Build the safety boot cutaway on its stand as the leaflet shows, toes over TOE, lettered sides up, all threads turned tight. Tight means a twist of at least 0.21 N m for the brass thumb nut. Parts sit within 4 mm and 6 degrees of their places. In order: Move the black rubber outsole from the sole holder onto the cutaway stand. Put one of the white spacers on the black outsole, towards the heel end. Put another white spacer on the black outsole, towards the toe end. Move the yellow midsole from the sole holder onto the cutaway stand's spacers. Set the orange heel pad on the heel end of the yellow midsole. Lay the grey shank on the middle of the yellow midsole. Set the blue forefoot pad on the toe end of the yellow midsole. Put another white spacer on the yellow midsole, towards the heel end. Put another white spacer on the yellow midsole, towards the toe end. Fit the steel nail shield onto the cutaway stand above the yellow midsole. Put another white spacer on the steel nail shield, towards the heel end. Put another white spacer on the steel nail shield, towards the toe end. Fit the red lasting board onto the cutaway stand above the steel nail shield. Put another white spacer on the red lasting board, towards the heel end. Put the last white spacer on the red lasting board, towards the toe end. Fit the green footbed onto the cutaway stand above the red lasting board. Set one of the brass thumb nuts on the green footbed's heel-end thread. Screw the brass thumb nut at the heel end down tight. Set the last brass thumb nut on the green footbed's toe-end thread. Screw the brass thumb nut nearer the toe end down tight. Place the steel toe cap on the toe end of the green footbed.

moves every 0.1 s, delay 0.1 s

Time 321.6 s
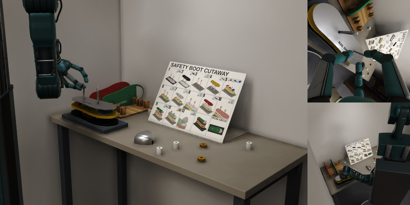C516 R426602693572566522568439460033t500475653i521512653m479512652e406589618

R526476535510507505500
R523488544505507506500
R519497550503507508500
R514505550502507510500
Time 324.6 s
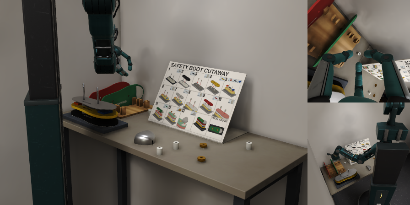C516 R470599738554580524577464447033t500475653i521512653m479512652e456573655

B539501513
B526500509
B513500503
hold
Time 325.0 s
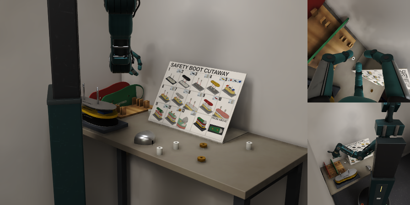C516 R483599743553581526579464450033t500475653i521512653m479512652e470573659

hold
hold
hold
hold
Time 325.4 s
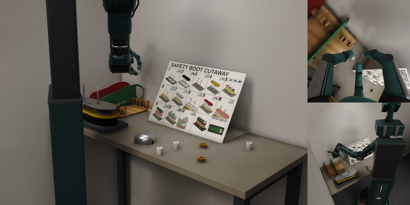C516 R482598743554580526579464450033t500475653i521512653m479512652e471573659

hold
hold
hold
R504508495499502504500t500498500i503502500m497502500
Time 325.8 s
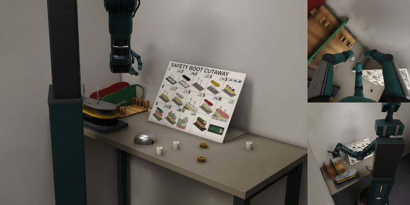C516 R482599743554580526579464450033t500475653i521512653m479512652e471573659

R509518490499505509500
R517530484498508515500i502501500m498501500
R522538480497511520500
R528544476495515525500
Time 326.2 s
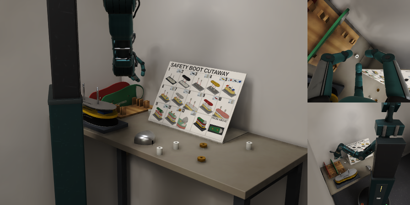C516 R486607738543588520579474444038t500473653i524514653m476514652e475575656

R530546475493517527500
R530545477492518526500
R527541481493517523500
R518532487495512516500
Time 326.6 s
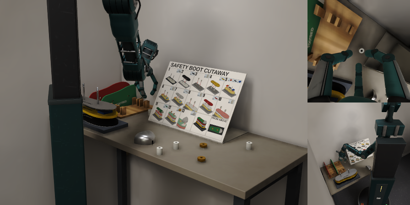C516 R496624729515599506571493430038t500473653i524514653m476514652e486579650

R510522493497506508500
R503512498
R501506499500501500500
hold
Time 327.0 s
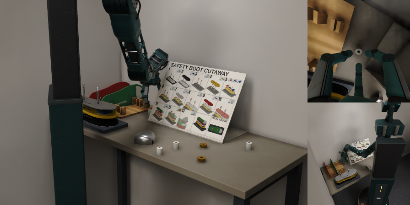C516 R501634725500600500563500422038t500473653i524514653m476514652e491579649

R500500500500500500500
hold
R500500500
hold
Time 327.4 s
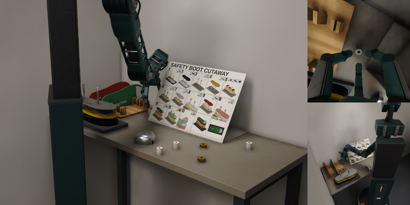C516 R501635725500600500562500422038t500473653i524514653m476514652e491579649

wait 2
R500509500
R501518501
R500522501
R500519501
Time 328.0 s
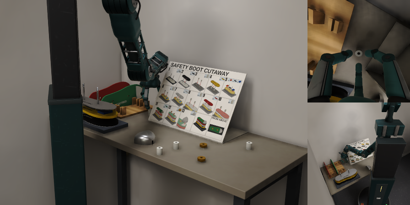C516 R501638725500600500562500422038t500473653i524514653m476514652e491579649

R500513500
hold
hold
hold
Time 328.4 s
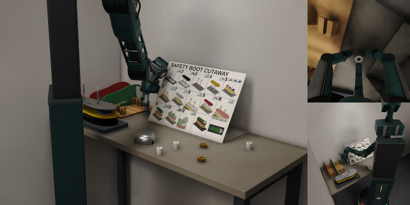C516 R501644725500600500562500422038t500473653i524514653m476514652e491578649

hold
Rt500503500i497498500m502499500
Rt500506500i495497500m504498500
hold
Rt500506500i495497500m504498500
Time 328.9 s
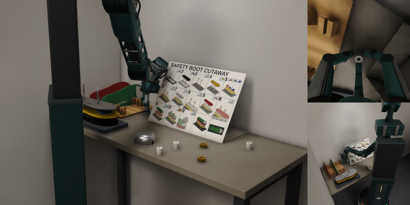C516 R501644725500600500562500422031t500477653i520512653m479512652e491578649

Rt500506500i495497500m504498500
Rt500505500i495497500m504498500
Rt500506500i495497500m504498500
Rt500506500i495497500m504497500
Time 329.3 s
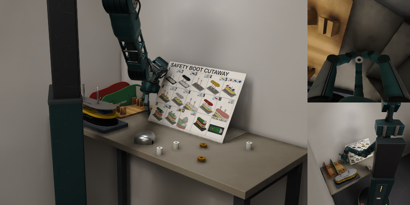C516 R501644725500600500562500422020t500483653i515509653m483510653e491578649

Rt500502499i496498498m503498499
Rt500506496i491495494m508495495
Rt500510494i486492491m513492492
Rt500511494i486492492m514492492
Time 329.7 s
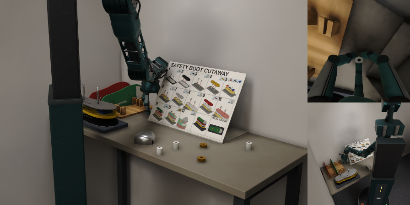C516 R501644725500600500562500422017t500485652i514508652m484509652e491578649

R500498500
R500490500
R499480500
R497474499
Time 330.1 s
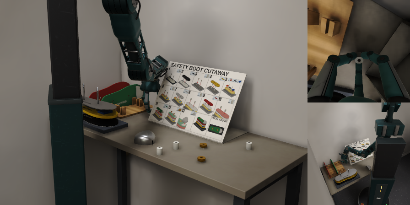C516 R501641726500600500562500422016t500486652i513508652m484509652e491578649

R493471499500499500500
R483472497500498500500
R470473495500496500500
R456476492499494499500
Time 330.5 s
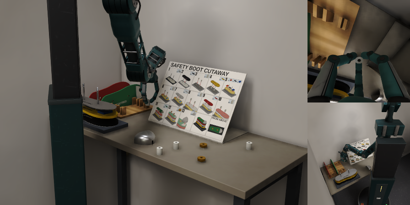C516 R498631725500600501563500423016t500486652i513508652m484509652e490579648

R448476491499493499500
R445476489499493499500
R444476489499494500500
R446475488499494500500
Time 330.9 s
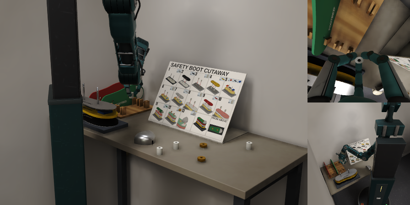C516 R475620721502600500571499430016t500486652i513508652m484509652e482582646

R447472488499494500500
R448470488499495500500
R448468489500496500500
R450467488500496500500
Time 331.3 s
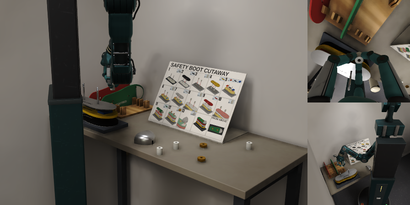C516 R453608716502600499576498435016t500486652i513508652m484509652e473582647

R452466488500496501500
R454467487500497501500
R457470488500497501500
R464478490500498502500
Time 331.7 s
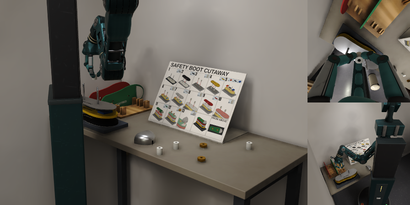C516 R436596712502600500579498439016t500486652i513508652m484509652e463578650

R472487492
R482499495500499501500
R491507498
R497508500
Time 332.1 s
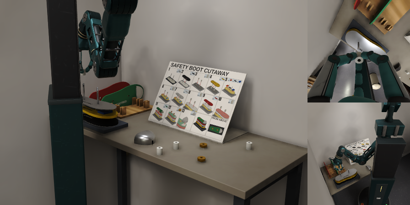C516 R423591708501600500580500441016t500486652i513508652m484509652e456576651

R499503500
hold
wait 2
Rt500509496i486493493m514493493
Ri486493493m514493493
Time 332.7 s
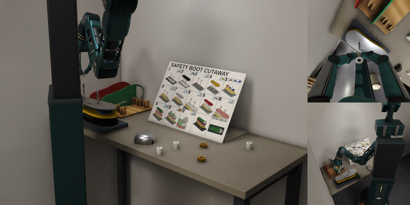C516 R423592708500600500581500441016t500486652i513508652m484509652e456576650

Ri486493493m514493493
R500501500i486494493m514493493
Ri486494493m514493493
R500501500i486494493m514493493
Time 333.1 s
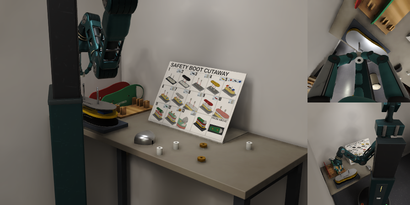C516 R423592708500600500581500441016t500485652i513508652m484509652e456576650

R501507500i486494493m514493493
R502515501i486494493m514493493
R502519501i486494493m514493493
R501518501i486494493m514493493
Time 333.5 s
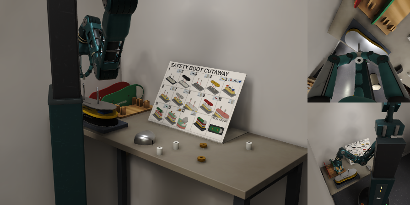C516 R423596708500600500581500441016t500485652i513508652m484509652e457577649

R500515500i486494493m514493493
R500512499i486494493m514493493
R500507500i486494493m514493493
R500502500i486494493m514493493
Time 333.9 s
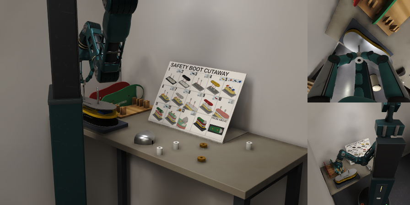C516 R423602708500600500581500441016t500485652i513508652m484509652e458580646

Ri486494493m514493493
Ri486494493m514493493
R500501500t500508496i487495494m513494494
R500509500t500507497i489496495m511495495
R500517500t500506497i490497495m509496495
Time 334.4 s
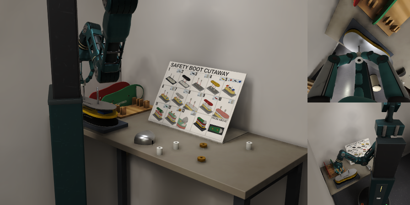C516 R423603708500600500581500441016t500485652i513508652m484509652e458580646

R500524500t500505498i491497496m508496496
R500526500t500504498i492498496m508497496
R500527500i493498497m507497497
R500524500i493498497m507497497
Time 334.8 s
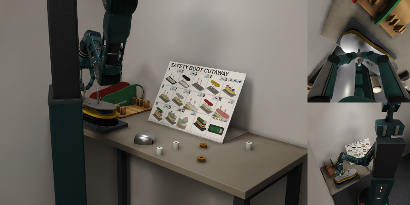C516 R423613708500600500581500441017t500485652i514508652m484509652e460582643

R500519500t500504498i493498497m507497497
R500513500i493498497m506497497
Ri493498497
R500502500t500503499i494498498
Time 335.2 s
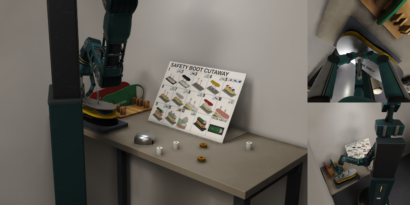C516 R423619708500600500581500441017t500485652i514508652m484509652e461583640

Ri494498498m506497498
Ri494498498m506497498
Rt500503499i495499498m505498498
Rt500501499i498500499m502499499
R500500500t500499500i501500500m499500500
Ri501501500m499501500
Rt500498500i502501500m498501500
Rt500497500i502501500m498501500
Rt500493500i506503500m495503500
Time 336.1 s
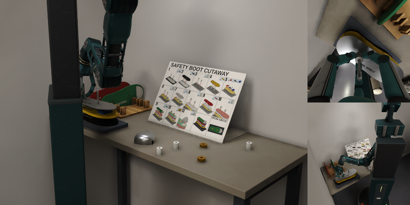C516 R423620708500600500581500441020t500483652i515509653m482510652e461584640

Rt500491500i508504500m493504500
Rm495503500
Rm498501500
hold
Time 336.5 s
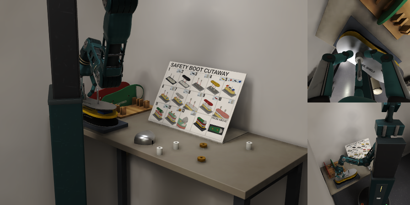C516 R423620708500600500581500441036t500474652i522513653m476514652e461584640

hold
R500498500
R500488500
R500476500
R500471500
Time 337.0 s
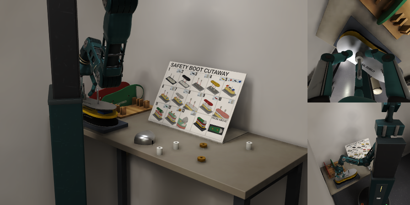C516 R423619708500600500581500441038t500473652i524514653m476514652e461583641

R500474500
R500484500
hold
hold
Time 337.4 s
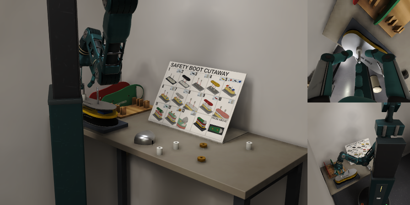C516 R423608709500600500581500441038t500473652i524514653m476514652e459581644

R500500500
R500499500
R500495500e501495500
R500487500e501487500
R500478500e500480500
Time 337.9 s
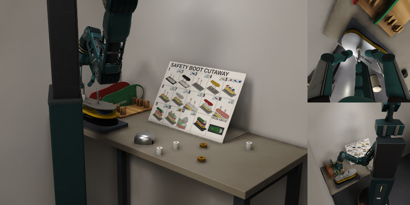C516 R423607708500600500581500441038t500473652i524514653m476514652e459581644

R500474500e500477501
R500473500e500477502
R500476500e500478501
R500483500e501480498
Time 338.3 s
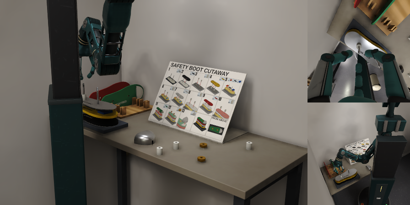C516 R423596708500600500581500441038t500473652i524514653m476514652e459572645

R500492500e502487497
hold
hold
hold
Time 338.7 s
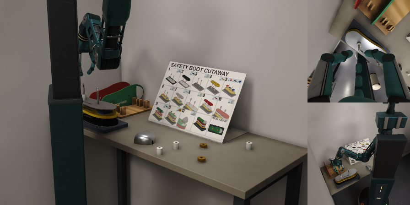C516 R423593708500600500581500441038t500473652i524514653m476514652e459566644

hold
R511502498499503501500
R523505495499506501500
R539509490498510501500
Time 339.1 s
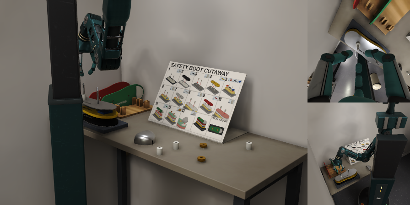C516 R426594708500600499579500439038t500473652i524514653m476514652e460567644

R549510486497513501500
R557511481496515502500
R560511478496517501500
R560511476496518501500
